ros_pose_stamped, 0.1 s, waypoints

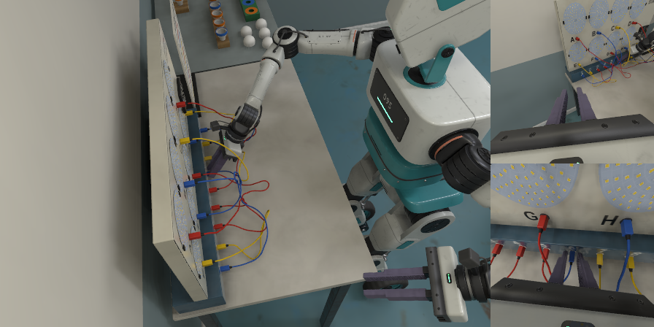R 660 -119 58, 58 11 -81, -1 -99 -14, 24. L 354 432 306, 81 -30 -50, -34 -94 0, 24. Base. Camera 597 626 1087, -5 -59 -81, -98 18 -8
right_pose: {position: {x: 0.6604, y: -0.1186, z: 0.0581}, orientation: {x: -0.951, y: 0.025, z: -0.301, w: 0.066}}
right_gripper: {position: 0.0239}
left_pose: {position: {x: 0.3539, y: 0.4325, z: 0.3065}, orientation: {x: 0.852, y: -0.149, z: 0.493, w: 0.088}}
left_gripper: {position: 0.0239}
base: {forward: 0.0000, left: 0.0000, turn_left: 0.000}

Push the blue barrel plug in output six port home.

right_pose: {position: {x: 0.6599, y: -0.1185, z: 0.0586}, orientation: {x: -0.952, y: 0.023, z: -0.297, w: 0.065}}
left_pose: {position: {x: 0.3535, y: 0.4319, z: 0.3062}, orientation: {x: 0.853, y: -0.151, z: 0.492, w: 0.090}}
